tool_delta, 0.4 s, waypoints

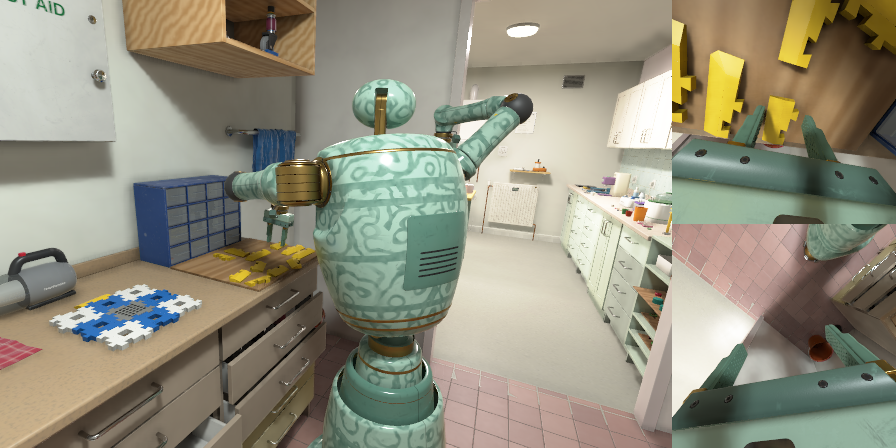R 409 117 1391, 0 100 0, -86 0 -51, 110. L -223 408 1351, -12 99 5, -92 -13 37, 53. Base. Camera 445, 1 24 97, 100 -4 0

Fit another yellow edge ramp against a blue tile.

R500500500 L500498516500501500500 B500500500
